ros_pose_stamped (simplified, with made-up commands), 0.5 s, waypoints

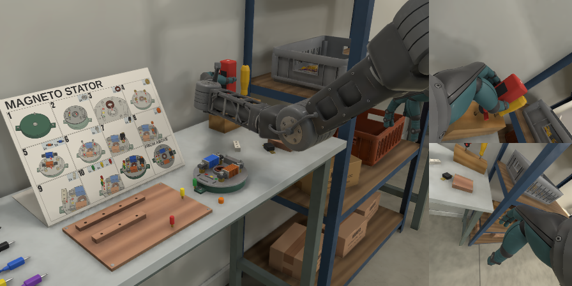R 384 -30 109, 0 0 -100, 100 0 0, 86, tips 15 -4 125, 24 97 125, 6 98 125, -10 40 66. L 780 340 169, 51 -86 -11, -86 -51 2, 36, tips 15 -21 124, 20 -71 125, 4 -72 125, -13 -72 122. Base. Camera -473 733 529, 88 -25 -41, -27 -96 1
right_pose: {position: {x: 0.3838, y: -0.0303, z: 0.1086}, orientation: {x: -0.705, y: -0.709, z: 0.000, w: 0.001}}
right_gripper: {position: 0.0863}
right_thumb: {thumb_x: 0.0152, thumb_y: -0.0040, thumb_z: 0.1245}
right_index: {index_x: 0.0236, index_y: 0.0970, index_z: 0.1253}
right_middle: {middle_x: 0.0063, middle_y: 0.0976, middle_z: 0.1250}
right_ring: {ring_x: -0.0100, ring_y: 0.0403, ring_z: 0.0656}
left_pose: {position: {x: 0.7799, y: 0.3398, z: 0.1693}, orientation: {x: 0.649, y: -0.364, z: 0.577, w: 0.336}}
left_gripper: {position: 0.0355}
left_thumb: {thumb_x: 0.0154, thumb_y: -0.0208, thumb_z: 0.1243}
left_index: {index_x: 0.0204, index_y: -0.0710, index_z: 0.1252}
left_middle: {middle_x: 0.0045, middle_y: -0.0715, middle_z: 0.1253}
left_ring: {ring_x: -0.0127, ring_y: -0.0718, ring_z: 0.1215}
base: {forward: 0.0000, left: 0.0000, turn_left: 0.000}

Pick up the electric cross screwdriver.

right_gripper: {position: 0.0862}
right_thumb: {thumb_x: 0.0152, thumb_y: -0.0040, thumb_z: 0.1244}
right_index: {index_x: 0.0241, index_y: 0.0972, index_z: 0.1253}
right_middle: {middle_x: 0.0063, middle_y: 0.0978, middle_z: 0.1250}
right_ring: {ring_x: -0.0100, ring_y: 0.0403, ring_z: 0.0659}
left_pose: {position: {x: 0.7792, y: 0.3392, z: 0.1863}, orientation: {x: 0.650, y: -0.362, z: 0.576, w: 0.338}}
left_gripper: {position: 0.0206}
left_thumb: {thumb_x: 0.0202, thumb_y: -0.0648, thumb_z: 0.1056}
left_index: {index_x: 0.0200, index_y: -0.0452, index_z: 0.1163}
left_middle: {middle_x: 0.0049, middle_y: -0.0559, middle_z: 0.1202}
left_ring: {ring_x: -0.0116, ring_y: -0.0641, ring_z: 0.1199}
base: {forward: 0.0000, left: 0.0000, turn_left: -0.001}
